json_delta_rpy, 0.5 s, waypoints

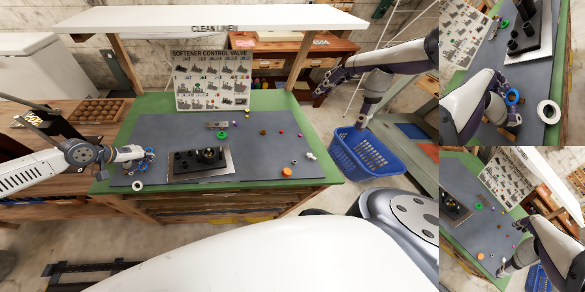R 290 -346 1195, 0 0 -100, 100 0 0, 96, tips 15 -12 123, 21 106 124, 4 106 125, -13 107 122, -28 104 102. L 500 184 861, 0 0 -100, -42 91 0, 20, tips 17 -22 106, 17 -70 107, 6 -44 71, -10 -40 63, -21 -39 57. Base. Head -18 53. Camera 121 -23 1395, 58 -19 -79, -31 -95 0

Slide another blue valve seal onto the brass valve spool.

{"right": {"position": {"x": -0.2, "y": -0.1, "z": 0.0}}, "left": {"position": {"x": -18.0, "y": -84.8, "z": 62.4}, "grip": 0.05, "thumb": {"thumb_x": 0.0, "thumb_y": -2.6, "thumb_z": -0.7}, "index": {"index_x": 0.9, "index_y": 4.9, "index_z": -0.7}, "middle": {"middle_x": 0.0, "middle_y": -0.1, "middle_z": -5.6}, "ring": {"ring_x": 0.1, "ring_y": -0.4, "ring_z": -4.0}, "little": {"little_x": 0.0, "little_y": -1.1, "little_z": -3.5}}}
